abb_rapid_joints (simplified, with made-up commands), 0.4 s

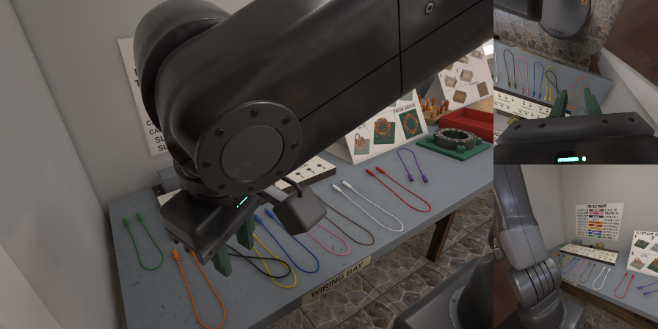R joints -77 18 97 -12 69 59, 253 351 1083, 18 -9 -98, -37 92 -15, 32. Torso joints 480. Base. Camera 29 431 1335, 78 -38 -49, -48 -88 -9
MoveAbsJ [-76.7,17.8,96.9,-12.2,68.5,58.9], v10, fine, tool0;
g_MoveTo 31.9;
Set_torso [480.5];
Set_base [0.0,0.0,0.0];

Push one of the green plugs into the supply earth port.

MoveAbsJ [-68.6,29.5,95.2,-28.8,57.3,21.6], v400, fine, tool0;
g_MoveTo 24.5;
Set_base [-0.2,0.1,0.0];
